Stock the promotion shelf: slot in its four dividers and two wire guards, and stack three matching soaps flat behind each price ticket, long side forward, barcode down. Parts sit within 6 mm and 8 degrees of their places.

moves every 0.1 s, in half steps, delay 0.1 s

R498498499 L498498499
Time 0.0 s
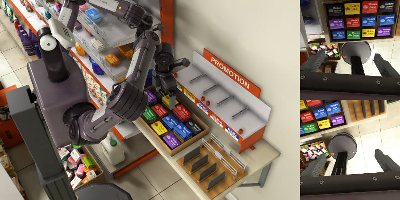C546 R506744485500600500542500409110e478674414 L485760563500600500542500409110e413680586

R496494499 L498494499
R496484499e502484505 L496484499e504486500
R496468499e505468504 L496468499e504468500
R496456499e502458505 L498454499e505458498
R496448499e497454507 L496446499e504456495
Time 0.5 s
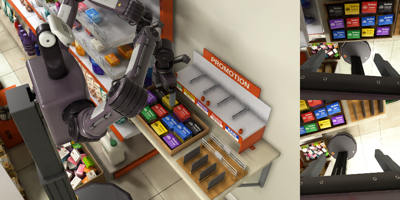C546 R506738485500600500542500409110e477668414 L485753563500600500543500409110e413674586

R498448499e499454508 L496448499e504458495
R498456499e502458507 L498458499e505460498
R497462501e504462506 L498464499e507462498
R498462499e504462506 L497462501e504462500
R498460499e502460505 L498460499e504462500
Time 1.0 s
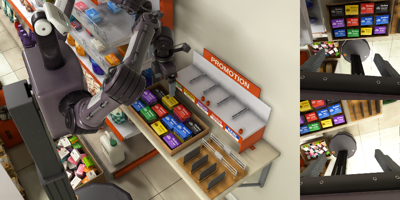C546 R506725485500600500543500409110e477656415 L485741563500600500542500409110e413662585

R496460499e503460503 L496460499e504462500
R496464499e505462504 L496464499e506462500
R496472499e509466504 L496472499e508466501
hold
R498498499
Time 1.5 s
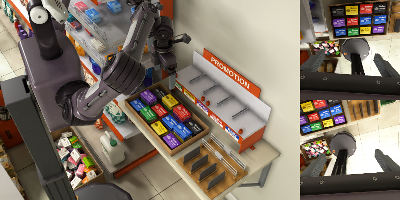C546 R506717485500600500543500409110e478647414 L485733563500600500542500409110e413653586

hold
hold
hold
R501504485500504500460e495496496 L478516502
R508512473500506500460e488494487 L457538505
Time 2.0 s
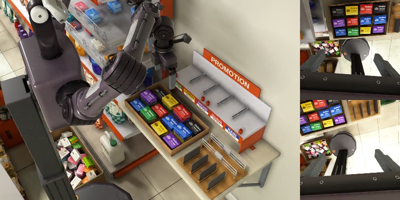C546 R506718484500600500541500409110e477647414 L484735563500600500542500409110e412654587

R515520461501510503460e483498478 L446554507
R519530445501514503500e489508468 L441560509
R520540431502516505500 L438562511
R520552420504518506460e501532442 L439562509
R517560417506520507460e493536440 L440562507
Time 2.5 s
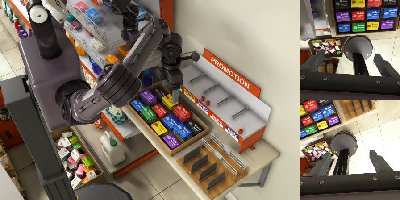C546 R512728468496600503529504404071e474652401 L468752566500600500543500409110e403662598

R509564420508518507460e488536442 L438562506
R501568425508518507469e488540442 L437562508
R494574431508516507500e491552441 L436562510e470552533
R487580439510514506500e485554443 L438562511e468558533
R481582448512514507500e481560443 L440562511e467552526
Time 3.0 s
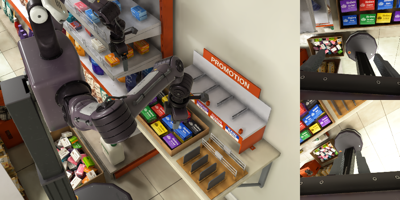C546 R512749448489599513512515402026e470666383 L451769568500600500543500409110e393675607

R475584454511514504500e484576442 L438562511e463560524
R471588459511512504500e480584447 L436564510e457566522
R465588469511510504500e473550464 L439562509e450572517
R461588474510510502500e470510482 L438562511e443578510
R457588477506510500500e478494491 L437562512e437574503
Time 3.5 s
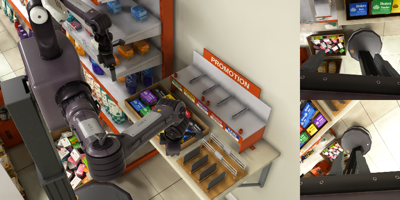C546 R505773438488596526501526404026e462680371 L435787571500600500542500409110e379695612

R455588483504510500500 L439562513e437562497
R455586483503508497500 L449552510e443542493
R456584481501506496500 L461540506e453526488
R455584478498506495500 L478522502e477514493
R452582475494504493500
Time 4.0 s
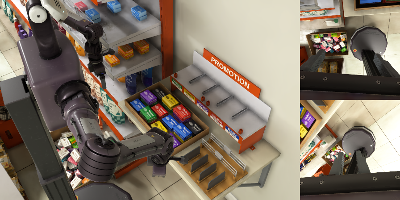C546 R493798434492595529494528404026e462681371 L423800573500600500542500409110e365706610

R449578470490502494500
R447576465485500494500
R444574455481498493500
R443568448478496491500
R447554448477494493500
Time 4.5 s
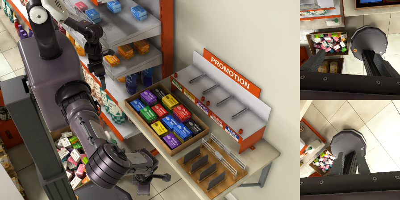C546 R479819423498599514497514401026e466689370 L423800573500600500542500409110e365706610

R457540451480494497500
R468528460484496498500
R478518472488496498500 L498500499
R488508487492498499500
R495502496
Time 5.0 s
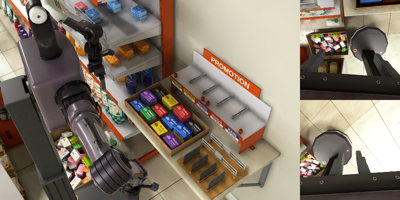C546 R471826413500600500501500400026e467694370 L423800573500600500543500410110e365706610

R498498499500500500500
hold
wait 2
R496500499
R496498499 L496498500
hold
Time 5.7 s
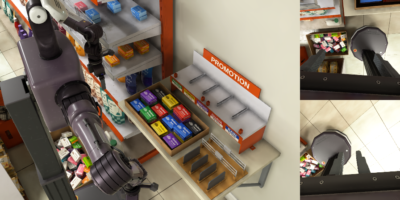C546 R471826413500600500501500400026e467694370 L423800573500600500543500409110e365706610

hold
hold
B502500503
B506498513
B513496526
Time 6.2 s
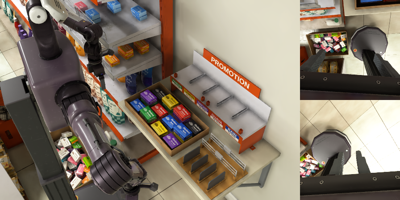C546 R472826414500600500502500400026e470694371 L422800574500600500543500410110e364706610

B520494539
B527493550
B532492560
B535492567
B537491571
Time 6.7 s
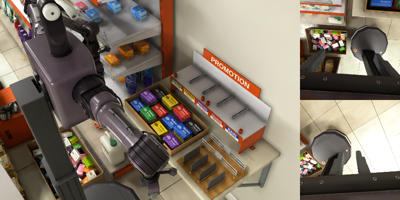C546 R497826432500600500520500402026e506694392 L419800580500600500559500419110e353706605

B537491572
B537491572
B535492568
B532492562
B527493553
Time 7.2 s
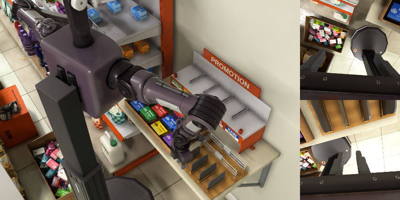C546 R526826467500600500546500411026e545694430 L411800589500600500579500438110e341706594

B522494543
B516496531
B509498518
hold
hold
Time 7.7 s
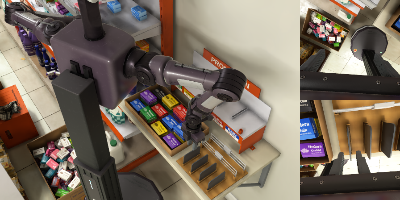C546 R536826486500600500556500417026e557693448 L406800592500600500586500449110e337706589

hold
hold
hold
R501500502 L501500502 E499500
E485498
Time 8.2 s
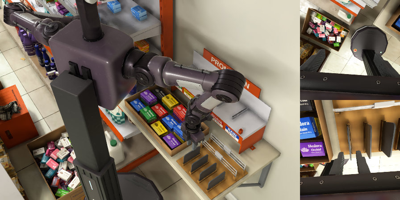C546 R535826485500600500556500417026e556694447 L406800592500600500586500448110e338706590

E459495
E430491
E414490
E421490
E448494
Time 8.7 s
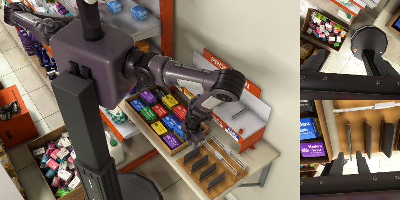C546 R535826485500600500556500417026e556694447 L406800591500600500586500448110e337706590

hold
hold
hold
hold
hold
hold
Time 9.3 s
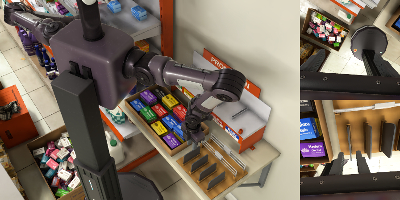C546 R535826485500600500556500417026e556694447 L406800592500600500586500448110e337706590

R500520500
R502542501
R502556501
R502560501
R500554500
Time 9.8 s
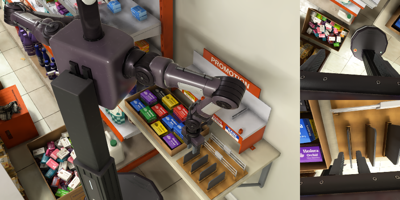C546 R536838486500600500556500417026e557706447 L406800592500600500586500448110e337706590

R499540497
R497520498
hold
R498500499
hold
R499498497500500500474
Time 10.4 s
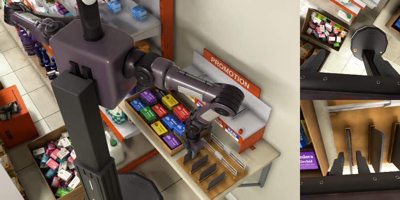C546 R536844486500600500556500417026e557711447 L406800592500600500586500448110e337706590

hold
hold
hold
hold
hold
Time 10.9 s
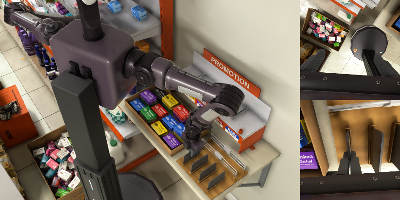C546 R536843486500600500556500417003e557711447 L406800592500600500586500448110e337706590

R500496500
R500478500
R498456499
R497430498
R496412502
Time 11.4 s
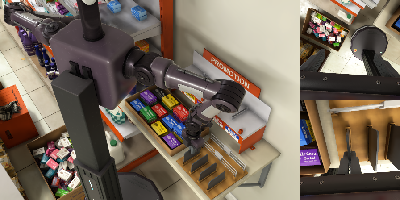C546 R536834486500600500556500417003e557702447 L406800592500600500586500448110e337706590

R496408523
R496412546
R494434573
R493458595
R494470605
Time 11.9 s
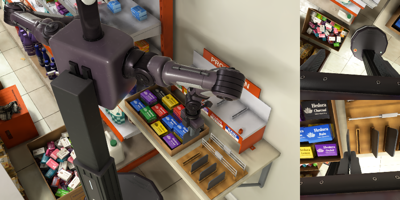C546 R535814502500600500556500417003e557698447 L406800592500600500586500448110e337706590

R498472603
R496474586
R494480566
R494484557e508562553
R494484554e516528563
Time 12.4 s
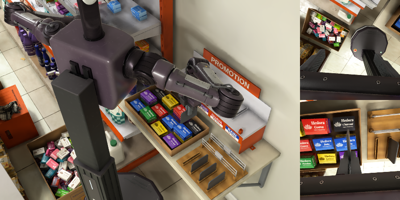C546 R534808524500600500556500417003e560724458 L406800592500600500586500448110e337706590

R496484551e522498566
R496486546e519488562
R498486547e517486558
R497484552e514486564
R499480573e513482584
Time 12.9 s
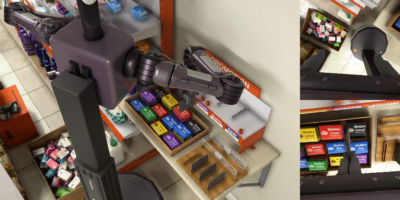C546 R533804539500600500556500417003e565722475 L406800592500600500586500448110e337706590

R502478596e509476603
R509480607e502468608
R518486608e494464601
R524494605e486458599
R528496602e479454595
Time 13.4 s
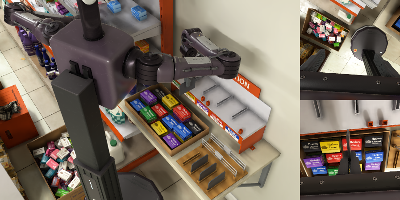C546 R537801568500600499556499417003e565713503 L406800592500600500586500448110e337706590

R534496601503498499500e471468592
R532498595e467488585
R526500578
R519500555
R508498526
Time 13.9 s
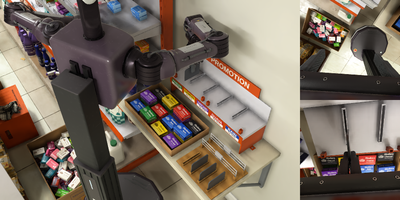C546 R544801592500600500557500418003e557709523 L406800592500600500586500448110e337706589

hold
hold
hold
hold
R501500498
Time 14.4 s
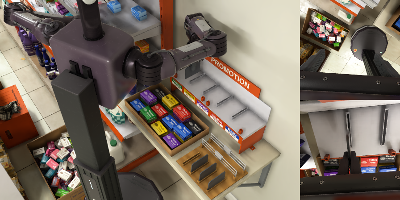C546 R544800592500600500557500418003e557709523 L406800592500600500586500448110e337706589

R501500498
R500500496
hold
hold
hold
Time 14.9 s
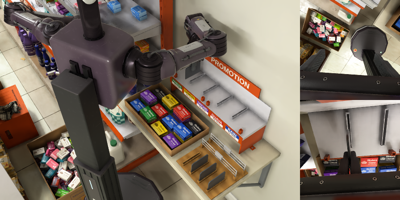C546 R545801592500600500557500418003e557709523 L406800592500600500586500448110e337706589

R503500499
R518506508
R532512516
R535518520
R528522516
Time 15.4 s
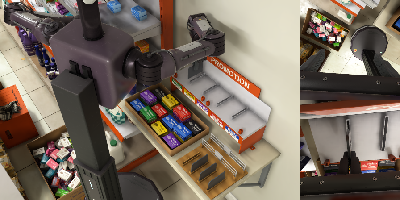C546 R550804596500600500557500418003e554710526 L406800592500600500586500448110e337706589

R517524507
R504522500
R500520496
R499522495
R499526497
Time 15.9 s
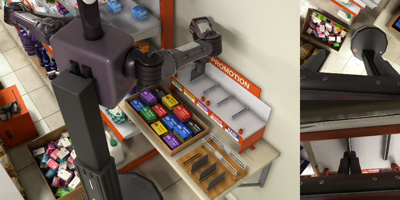C546 R552810597500600500557500418003e553714528 L406800592500600500586500448110e337706589

R499526497
R500520496
hold
hold
R500510496500500500523
hold
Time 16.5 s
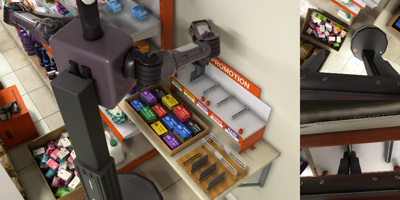C546 R552813597500600500557500418003e552715529 L406800592500600500586500448110e337706590

hold
hold
R501496498500500500500
R499494497
R499480497
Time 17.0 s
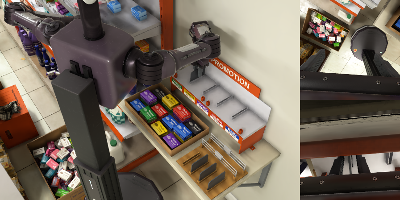C546 R552814597500600499557500418026e552716529 L406800592500600500586500448110e337706589

R499456497e503472499
R501438487
R499430469
R497444442
R496472412
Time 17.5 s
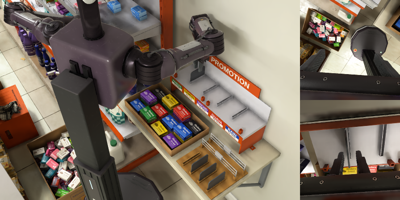C546 R552800594500600500557500418026e558708521 L406800592500600500586500448110e337706589

R495494393
R493500389
R492502391e525496413
R491502393e519492409
R493502394
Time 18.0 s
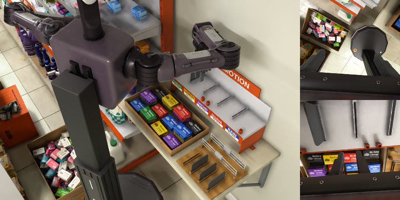C546 R550799565500600500557500418026e567707494 L406800591500600500586500448110e337706589

R493504394
R491512393
R493520394
R493528396
R492536398
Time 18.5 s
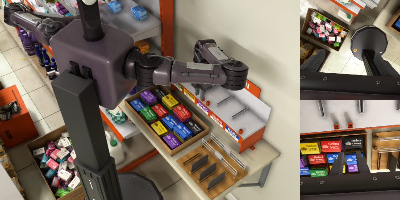C546 R548802536500600500557500418026e565708466 L406800591500600500586500448110e337706589

R492540403
R492540403
R491538400
R493538401
R493538401
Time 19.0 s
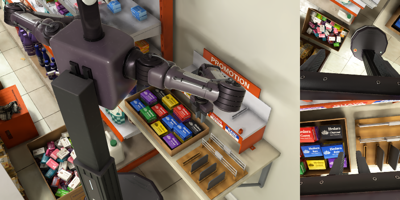C546 R547814508500600500557500418026e555707443 L406800592500600500586500448110e337706590

R492538403
R492538403e449480440
R492540403
R492534414
R495526430
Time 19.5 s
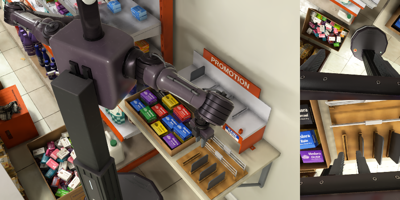C546 R545825481500600499557500418026e542701428 L406800591500600500586500448110e338706590

R497516457
R498506483
R498500496500502500500
hold
R498498499
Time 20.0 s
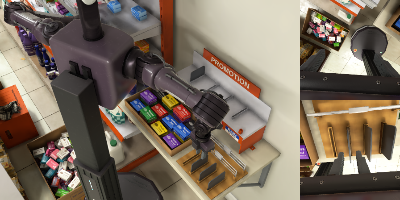C546 R544828474500600500556500417026e540699427 L406800592500600500586500448110e338705590

hold
hold
R496498500
hold
hold
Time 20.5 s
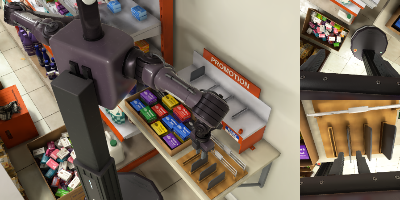C546 R544827474500600500556500417026e540699426 L406800591500600500586500448110e338706590

hold
R500518500
R500540500e540512535
R500552500e555514553
R498554499e553520556
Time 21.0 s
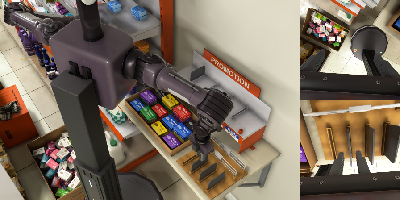C546 R544835474500600500556500417026e547701433 L406800591500600500586500448110e338706590

R498548499e540522551
R498536499e530522536
R497520498e514512520
hold
hold
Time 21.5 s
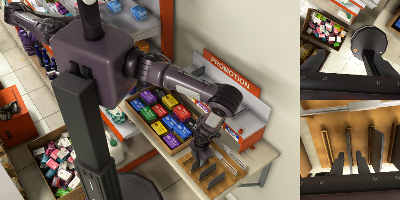C546 R544844474500600500556500417026e554706442 L406800591500600500586500448110e337706590

hold
R498498499500498500474
hold
hold
hold
